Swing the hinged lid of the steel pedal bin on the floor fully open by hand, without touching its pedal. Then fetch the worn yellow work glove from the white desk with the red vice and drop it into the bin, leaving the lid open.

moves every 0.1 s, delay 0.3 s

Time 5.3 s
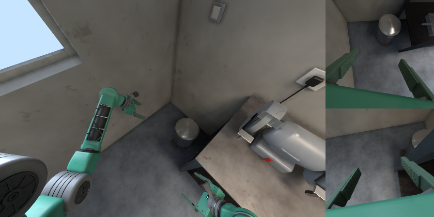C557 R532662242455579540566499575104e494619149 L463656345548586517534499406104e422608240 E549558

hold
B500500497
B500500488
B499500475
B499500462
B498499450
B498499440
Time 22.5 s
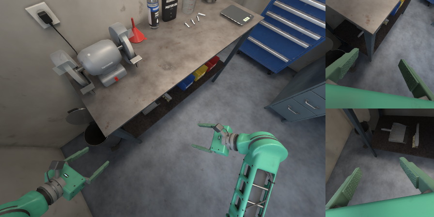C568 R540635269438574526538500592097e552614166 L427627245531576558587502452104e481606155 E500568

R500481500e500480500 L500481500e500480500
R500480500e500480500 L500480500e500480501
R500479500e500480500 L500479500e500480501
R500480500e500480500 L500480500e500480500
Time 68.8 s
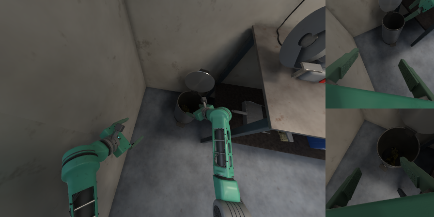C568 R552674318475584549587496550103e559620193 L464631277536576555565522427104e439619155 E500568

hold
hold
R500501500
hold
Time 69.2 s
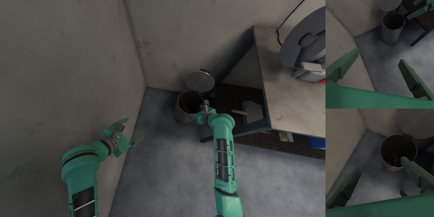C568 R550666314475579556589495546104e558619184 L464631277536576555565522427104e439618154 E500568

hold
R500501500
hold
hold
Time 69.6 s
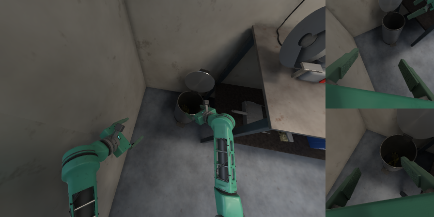C568 R550666314475579556589495546104e558619184 L464631277536576555565522427104e439619154 E500568

hold
hold
hold
hold
hold
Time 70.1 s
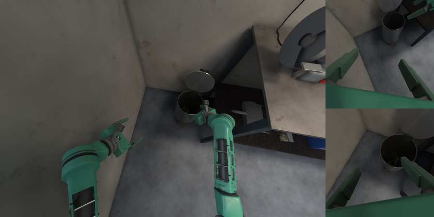C568 R550666314475579556588495546104e558619184 L464631277536576555565522427104e439619154 E500568

hold
hold
hold
hold
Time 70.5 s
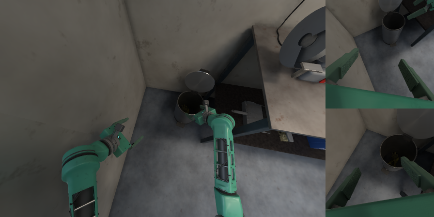C568 R550666314475579556588495546104e558619184 L464631277536576555565522427104e439619154 E500568

done
